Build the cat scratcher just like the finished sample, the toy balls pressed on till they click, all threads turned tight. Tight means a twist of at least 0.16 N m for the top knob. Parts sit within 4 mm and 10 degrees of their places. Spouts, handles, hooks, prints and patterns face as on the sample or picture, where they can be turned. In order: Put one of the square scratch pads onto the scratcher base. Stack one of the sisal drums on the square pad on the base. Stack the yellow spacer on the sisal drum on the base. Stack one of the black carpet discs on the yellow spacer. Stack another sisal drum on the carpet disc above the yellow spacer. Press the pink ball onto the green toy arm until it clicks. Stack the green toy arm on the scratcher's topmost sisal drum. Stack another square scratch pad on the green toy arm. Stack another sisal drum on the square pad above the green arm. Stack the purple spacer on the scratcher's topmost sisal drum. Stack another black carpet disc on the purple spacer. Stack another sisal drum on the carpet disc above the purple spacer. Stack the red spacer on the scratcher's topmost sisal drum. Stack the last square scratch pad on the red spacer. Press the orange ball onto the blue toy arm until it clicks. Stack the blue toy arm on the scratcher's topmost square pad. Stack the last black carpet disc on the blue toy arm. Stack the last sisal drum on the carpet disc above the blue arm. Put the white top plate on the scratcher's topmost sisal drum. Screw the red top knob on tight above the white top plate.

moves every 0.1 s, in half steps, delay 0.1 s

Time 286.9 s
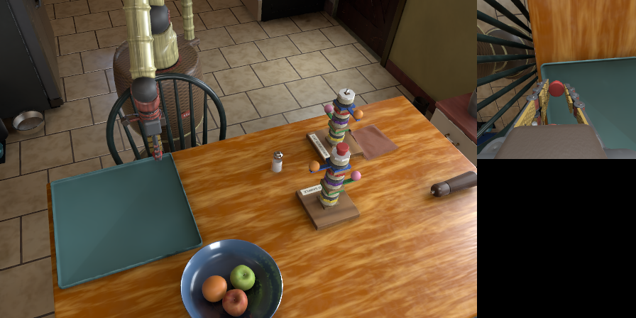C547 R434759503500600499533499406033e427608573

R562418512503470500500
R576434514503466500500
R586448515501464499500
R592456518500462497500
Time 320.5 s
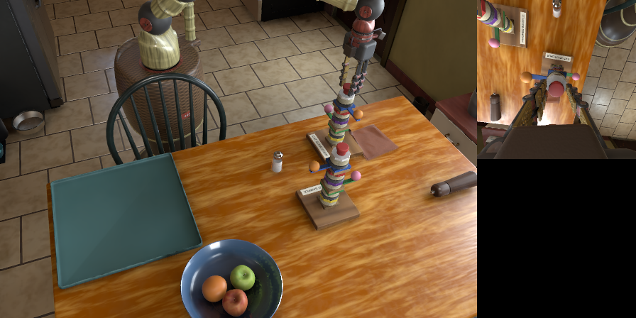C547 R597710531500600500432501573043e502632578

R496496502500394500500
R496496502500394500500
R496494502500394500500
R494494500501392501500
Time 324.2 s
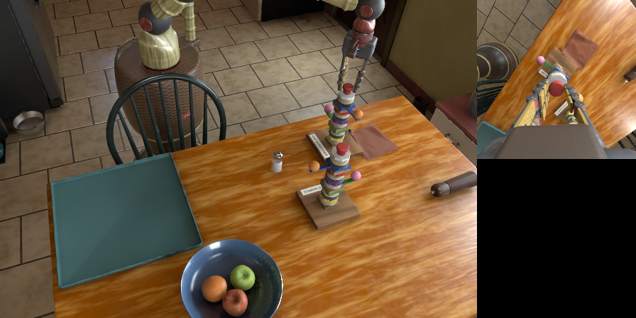C547 R598709531500600500577500436034e502632578

R493498502500606500500
R493500502499608501500
R493500502499608501500
R493500502500606500497
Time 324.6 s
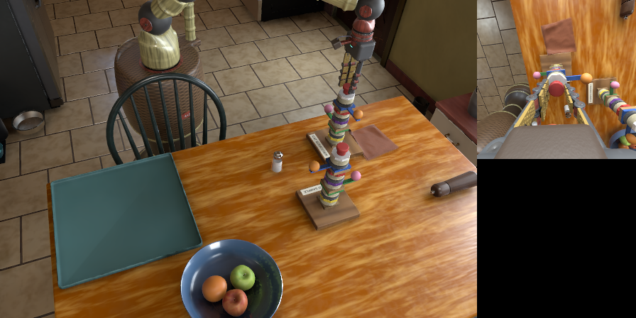C547 R598709531500600500507500400034e502632578

R494500503500608500500
R496500502500608500505
R496500502499608501500
R496500502499608501500
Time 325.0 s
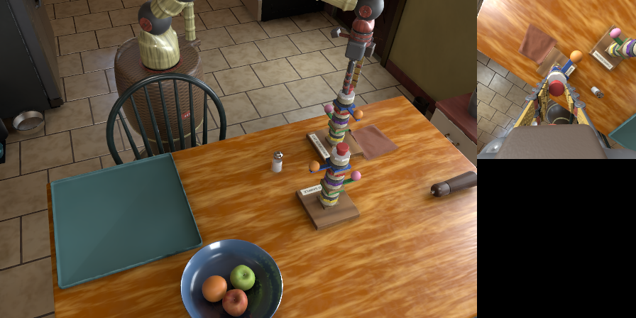C547 R597710531501600500442500419035e502632578

R496498502500610500500
R494498503500610500500
R496498502500610500500
R496498502500610500500
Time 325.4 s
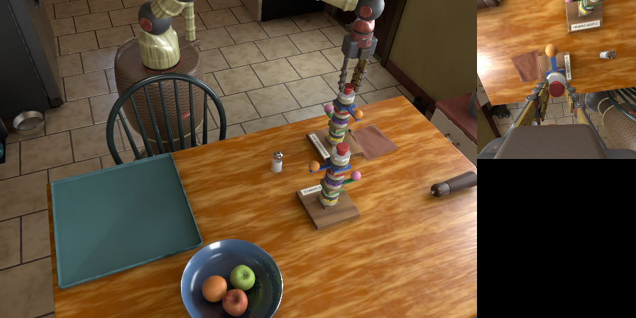C547 R597710531500600500401500486035e502632578

R496498502500608500500
R496498502500608500500
R496498502500610500500
R496498502499610499500
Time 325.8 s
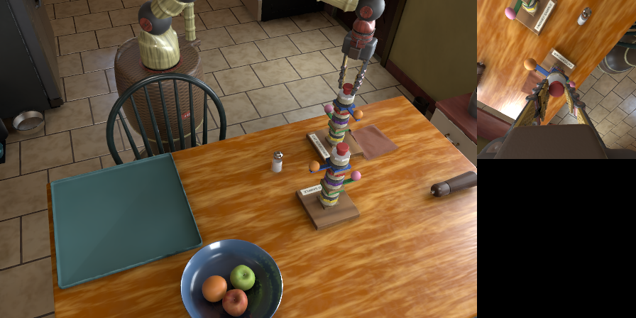C547 R598710531500600500428500569035e503632578

R497498500500608500500
R497498500500608500500
R494498500499602501500
R496498502500566500500
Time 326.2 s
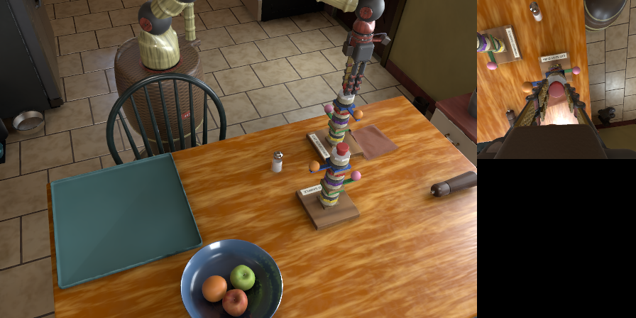C547 R598710531500600500489500599035e503633578

R497496500500526500500
hold
R497496500
R497496500499500499514
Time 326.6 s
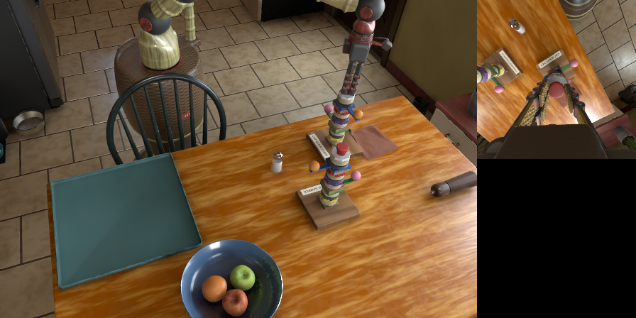C547 R597710531500600500518500598034e503633578

hold
hold
hold
hold
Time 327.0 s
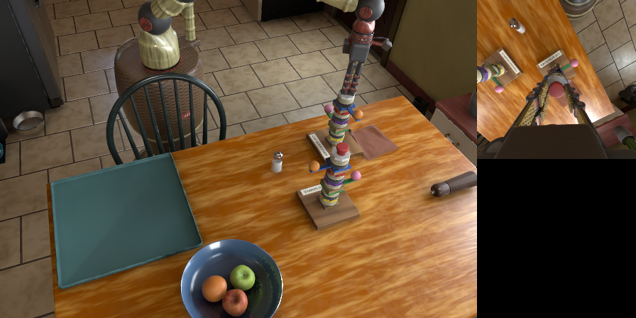C547 R598710531500600500518500598037e503633578

hold
R496494502
R496484502
R493470502500500500540
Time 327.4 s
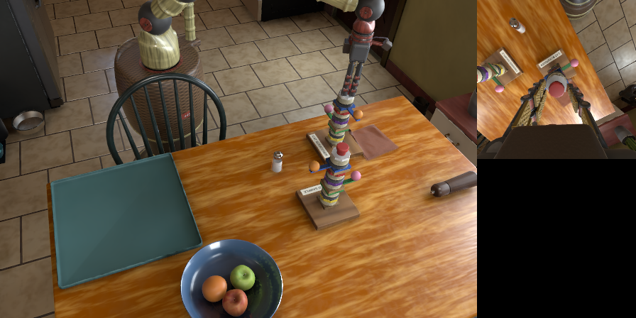C547 R598710531500600500518500598048e503633578

R488448505500500500540
R477432511500500500540
R448436525500500500540
R423454538500500500540
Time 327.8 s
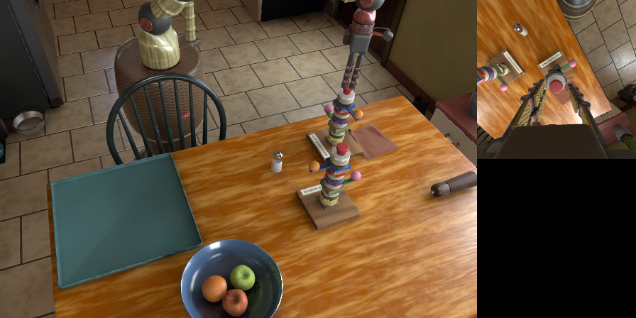C547 R596701532500600500518500598048e500629579

R416464543500500500537
R426470538
R446482527
R467490516
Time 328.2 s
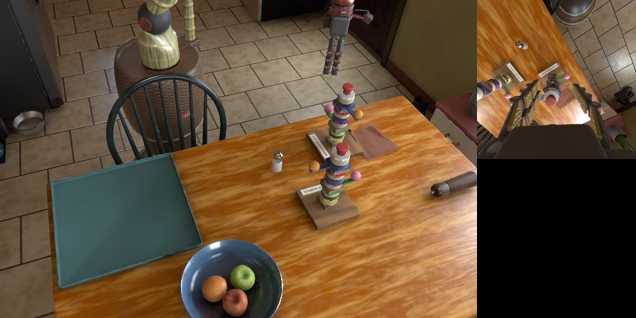C547 R579693540501600499518501598078e485612587

R483494507
hold
hold
hold
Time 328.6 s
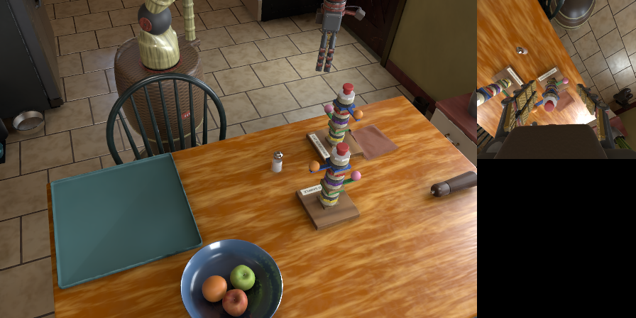C547 R575692542500600499518501598090e481609589

hold
hold
hold
hold
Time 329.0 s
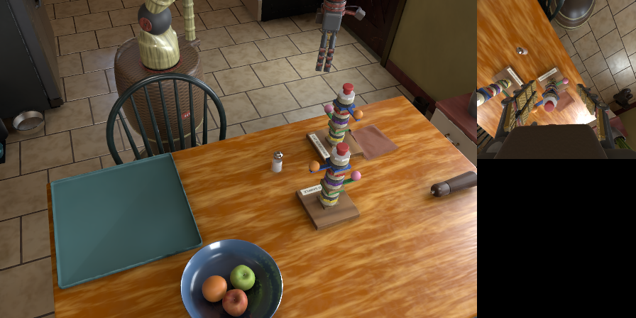C547 R575692542500600499518501598090e481609589

hold
hold
hold
hold
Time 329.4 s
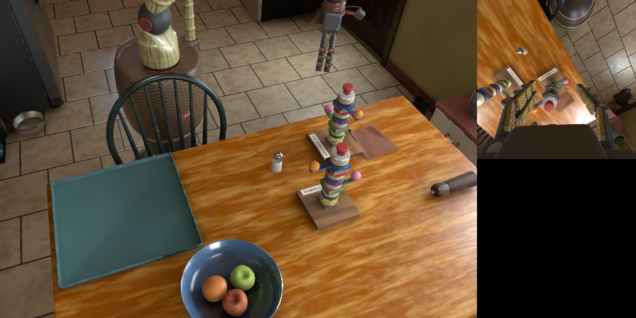C547 R575692542500600500518500598090e481609589

done
